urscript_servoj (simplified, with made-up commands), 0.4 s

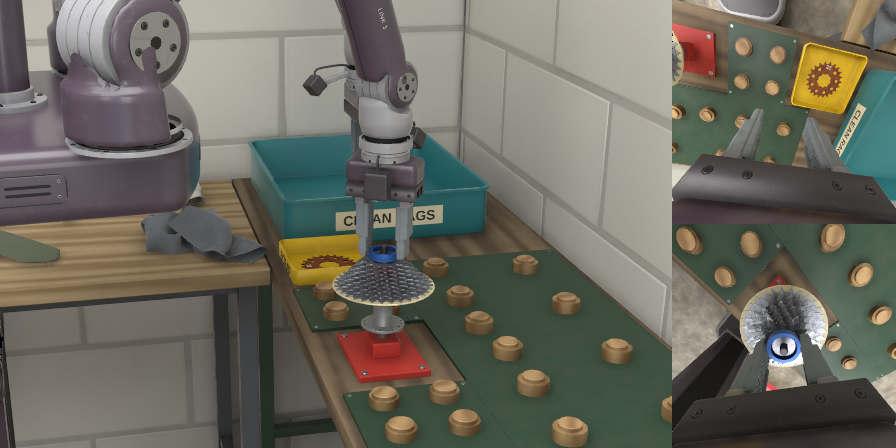R joints -29 39 35 84 0 22 153, 408 4 161, 0 0 -100, 82 -57 0, 42. L joints 9 35 30 88 0 26 -10, 460 250 205, 0 0 -100, 4 100 0, 53. Torso joints 893. Base. Camera -35 -1293 670, 26 91 -33, 96 -28 0
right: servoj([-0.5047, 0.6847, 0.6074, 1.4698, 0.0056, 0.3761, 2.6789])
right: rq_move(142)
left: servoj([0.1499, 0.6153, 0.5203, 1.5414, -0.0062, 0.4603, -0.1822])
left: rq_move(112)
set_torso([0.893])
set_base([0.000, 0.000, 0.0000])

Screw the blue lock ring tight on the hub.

right: servoj([-0.5066, 0.6855, 0.6086, 1.4665, 0.0100, 0.3795, 2.1153])
right: rq_move(101)
set_base([0.000, 0.000, -0.0001])
